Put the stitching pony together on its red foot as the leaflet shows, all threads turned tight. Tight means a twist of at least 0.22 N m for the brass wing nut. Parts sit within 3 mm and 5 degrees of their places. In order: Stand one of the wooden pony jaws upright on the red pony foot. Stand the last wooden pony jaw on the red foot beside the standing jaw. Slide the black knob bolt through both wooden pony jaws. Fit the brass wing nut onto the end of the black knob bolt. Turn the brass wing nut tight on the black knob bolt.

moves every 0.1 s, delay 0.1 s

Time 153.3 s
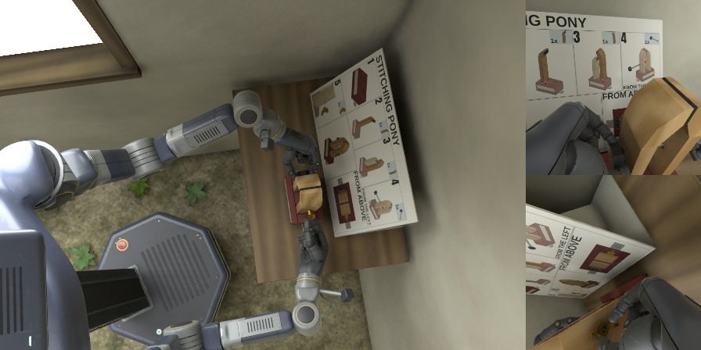C580 R526805277477482596546585527011t515529624i515566625m507543572r490540565l479539559e448803204 L522804307511575435401500483016t516475624i515432625m506455563r490457556l478458551e421794315

R498500501493500544500
R498500500493500546500
R497499500493500547500t501503500i501498500 L499499499500500500500
R497498499493500546500t501507499i501494499m500500498r500500498l500500498
R497498499493500546500t501511498i501491498m500500497r500500497
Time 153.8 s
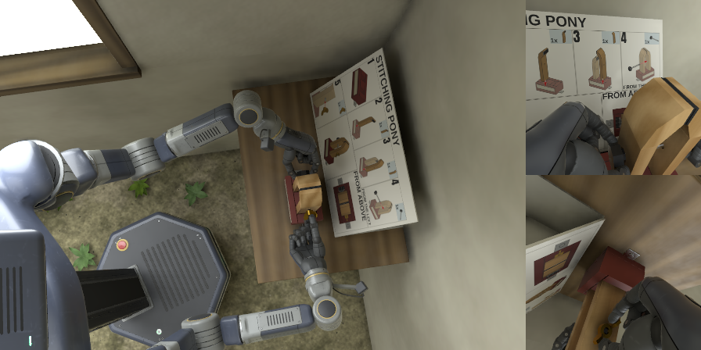C580 R526806278493480598469593517010t514528624i515565625m507543574r490540566l479539559e461799209 L522804307511575435401500483016t516475624i515432625m506455563r490457556l478458551e421794315

R497498500493500546500t501507498i500494498m500500497l501500497
R498498500493500546500t501500500i500499500m500500497r500500497
R498497500493500543500m500500497r500500497l500500498
R499498500495500526500l500501498
R500499500499500509500t501496501i499502501r500501499l500501499 Lt500482495
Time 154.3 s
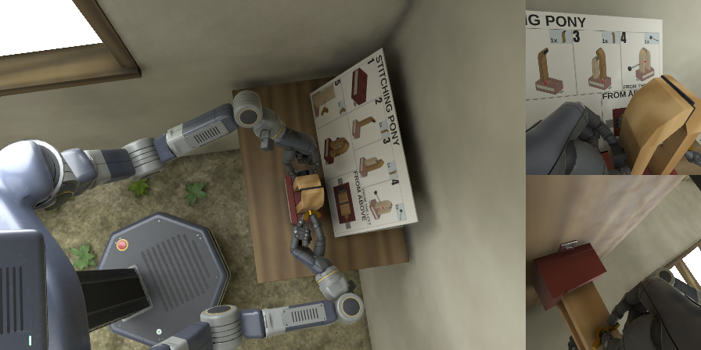C580 R525805278506492600408537509001t514535623i516560624m507543569r490540562l479539556e472793214 L522804307511575435401500483016t517475624i515432625m506455563r490457556l478458551e421794315

Rm500500501l500501500
Ri499503500m500500502r500500501l500500502 L500499500
R500500499500500495500t502495501m499500503r499500502
R502501494503499475500i500502500l500499502 L500499499501501500500
R505502488507499454500m500500502r500500502 L500499499501503500500
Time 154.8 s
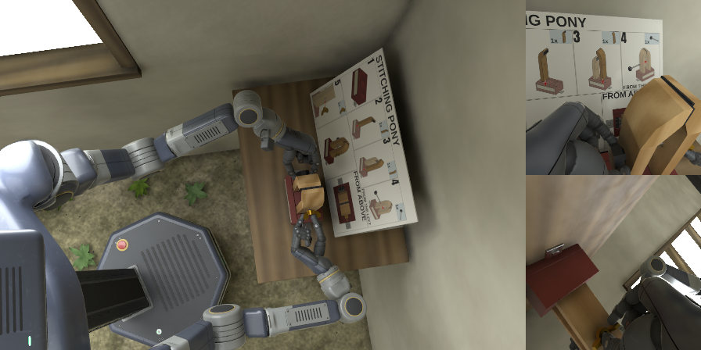C580 R525805278507494600405530508002t513535623i515562625m507543569r491541561l479540556e473792214 L522804307511575435401500483016t516475624i515432625m506455563r490457556l478458551e421794315

R504501488509499445500t501495501i500502501m500500502r500500502l500500502 L500499499501503500500
R502500491510499443500m500500502r500500502 L499499499501502500500
R501500495510499443500m500500502r500500502
R501500498509500443500l501500501 L499499500
R501499500509500443500
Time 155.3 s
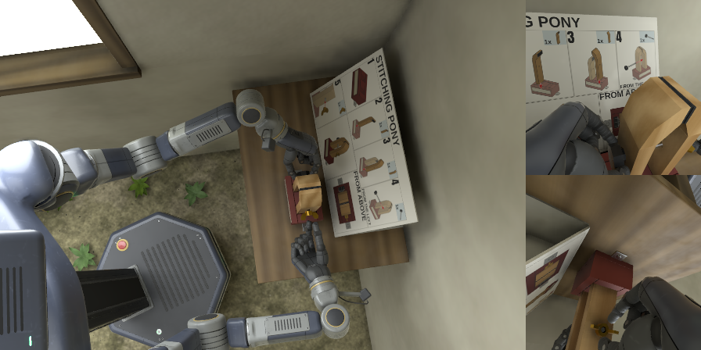C580 R527806273490480597475595517010t515529624i515565626m506543573r490541565l478540559e461799208 L522804307508576436401500487016t515475624i515432625m506455563r490457556l478458551e422793316

R501498501510500443500
R500498500510500444500
R500498499509500446500
R500498500509500449500
R500499500508500452500
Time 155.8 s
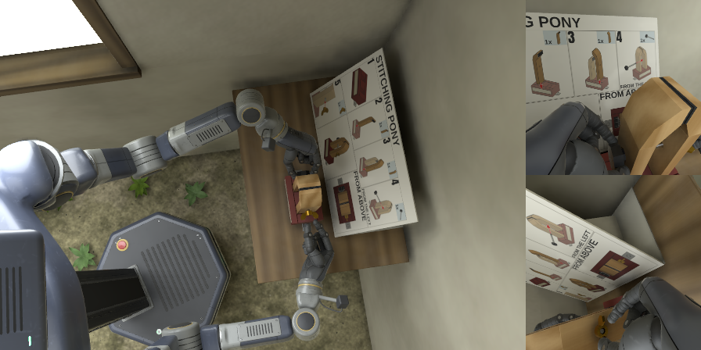C580 R527805273470487594571563531010t515529624i515565626m506543574r490541566l479539559e446804203 L522804307508576436401500487016t515475624i515432625m506455563r490457556l478458551e422793316

R500498500508500452500
R499498499508500452500
R499498500508500452500
R498498501508500450500
R498497502508500451500
